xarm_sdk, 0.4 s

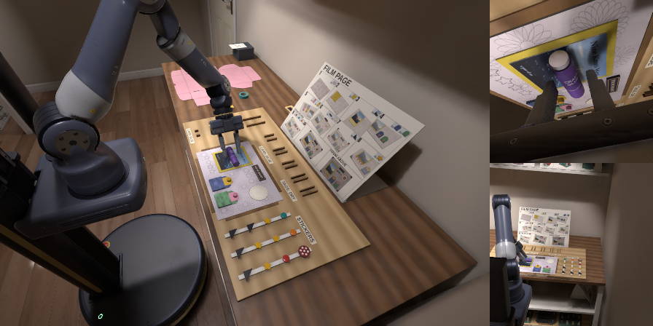R 473 12 48, 0 -58 -82, 100 0 0, 40. Base. Camera 307 -550 594, 25 65 -72, 94 -35 1
arm.set_servo_cartesian([472.9, 12.4, 47.8, 179.9, 35.3, 90.0])
arm.set_gripper_position(309)
base.move(0.0, 0.0, 0.0)

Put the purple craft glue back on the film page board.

arm.set_servo_cartesian([472.5, 11.7, 38.7, 179.8, 35.3, 90.0])
base.move(0.2, 0.0, 0.0)
